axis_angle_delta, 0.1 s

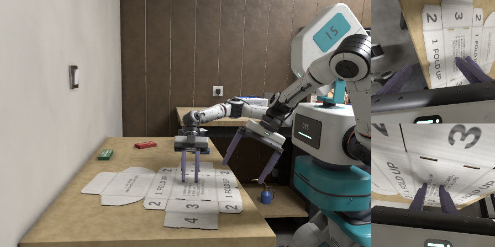R 563 10 20, 6 68 -73, -100 8 -1, 35. L 387 73 73, 44 -3 -90, 90 -8 44, 128. Base. Camera 636 1008 404, -5 -98 -18, -100 5 2

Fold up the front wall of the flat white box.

right position: -2.7 0.1 -0.8; rotation: -0.63 0.47 0.61 1.4; gripper: 3.5
left position: -0.2 -0.1 -1.6; rotation: -0.37 0.23 0.90 0.6
base: 0.0 0.0 0.0
